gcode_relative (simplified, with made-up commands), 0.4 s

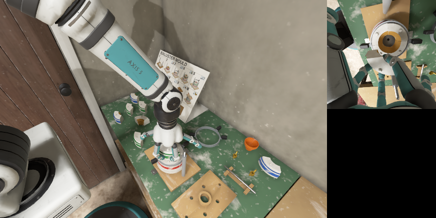R 436 -127 134, -4 -2 -100, 27 -96 1, 158, tips 0 -118 127, 14 -5 151, 69 95 129, -17 24 146, -28 -10 147. Base. Camera 207 -376 645, 50 56 -66, 71 -70 -6

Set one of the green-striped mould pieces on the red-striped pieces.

G91 G1 X-0.6 Y-0.9 Z-12.0 A-0.2 B0.0 C0.5 S157.3
